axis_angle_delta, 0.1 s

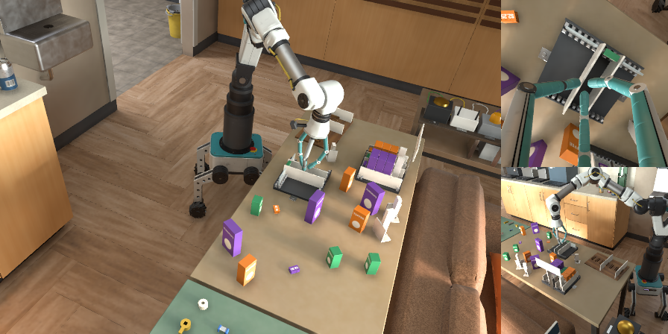R 201 -782 881, -6 3 -100, 45 89 0, 14, tips 0 -14 200, 11 6 199, -11 7 199. Base. Camera -115 -1911 1781, 8 77 -63, 100 -4 8

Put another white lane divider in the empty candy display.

position: 0.0 0.0 0.0; rotation: 0.05 -0.97 -0.25 0.1; gripper: 1.3; thumb: 0.0 0.0 0.0; index: 0.0 0.0 0.0; middle: 0.1 0.0 0.0
base: 0.0 0.0 0.0
